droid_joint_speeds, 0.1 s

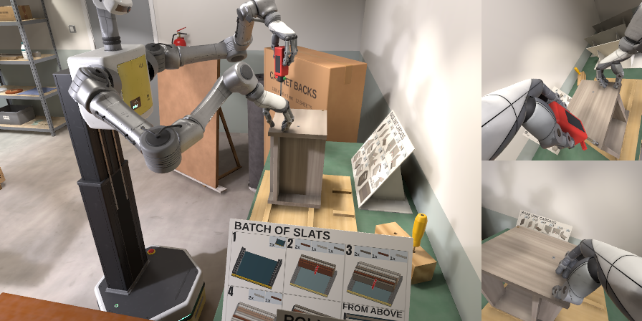R joints 59 43 -46 114 45 -81 80, 682 -71 1077, 4 36 -93, 100 -3 3, 24, tips 15 31 134, 24 70 136, 7 71 135, -11 72 132. L joints 76 51 -35 106 75 -89 30, 676 144 1250, 6 -1 -100, -82 57 -5, 35, tips 12 -12 136, 26 -63 136, 6 -64 139, -12 -51 131. Torso joints 860. Base. Camera 807 -1200 1509, -20 87 -45, 98 21 -3

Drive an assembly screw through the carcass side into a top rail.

[0.00, 0.00, 0.00, 0.00, 0.00, 0.00, 0.00, 0.77, 0.000, 0.000, 0.000, 0.000, 0.000, 0.000, 0.000, 0.000, 0.000, 0.000, 0.000, 0.000, -0.01, 0.00, 0.00, 0.01, -0.01, 0.00, 0.00, 0.80, 0.000, 0.000, 0.000, 0.000, 0.000, 0.000, 0.000, 0.000, 0.000, 0.000, 0.000, 0.000, 0.000, 0.000, 0.000, 0.00]
